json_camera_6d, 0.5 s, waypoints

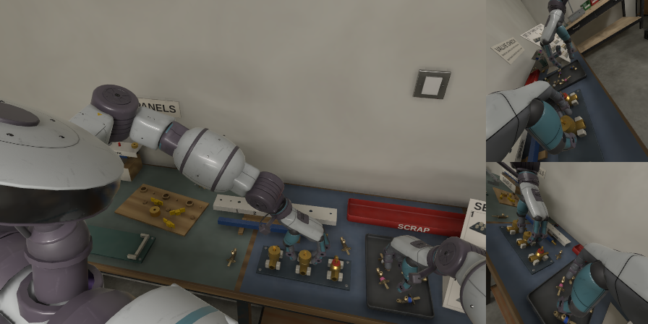R 398 295 1028, -5 75 66, -19 -66 73, 28, tips 21 24 153, 22 91 155, 9 54 93. L 177 270 1135, 2 80 60, -100 -2 7, 39, tips 22 -28 153, 33 -88 155, 9 -88 154. Base. Camera 954, -3 -81 -59
{"right": {"position": [0.398, 0.295, 1.028], "rotation": [-0.980, 0.085, -0.177, -0.189, -0.658, 0.729], "gripper": 0.028, "thumb": [0.021, 0.024, 0.153], "index": [0.022, 0.091, 0.155], "middle": [0.009, 0.054, 0.093]}, "left": {"position": [0.177, 0.270, 1.135], "rotation": [-0.064, 0.599, -0.798, -0.998, -0.019, 0.065], "gripper": 0.039, "thumb": [0.022, -0.028, 0.153], "index": [0.033, -0.088, 0.155], "middle": [0.009, -0.088, 0.154]}, "base": [0.000, 0.000, 0.000]}

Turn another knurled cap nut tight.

{"right": {"position": [0.398, 0.294, 1.028], "rotation": [-0.981, 0.086, -0.176, -0.189, -0.658, 0.729], "gripper": 0.027, "thumb": [0.021, 0.025, 0.153], "index": [0.022, 0.091, 0.155], "middle": [0.009, 0.055, 0.093]}, "left": {"position": [0.179, 0.270, 1.133], "rotation": [0.567, 0.477, -0.671, -0.823, 0.358, -0.441], "gripper": 0.040, "thumb": [0.022, -0.028, 0.153], "index": [0.034, -0.088, 0.155], "middle": [0.009, -0.088, 0.154]}, "base": [0.000, 0.000, 0.000]}
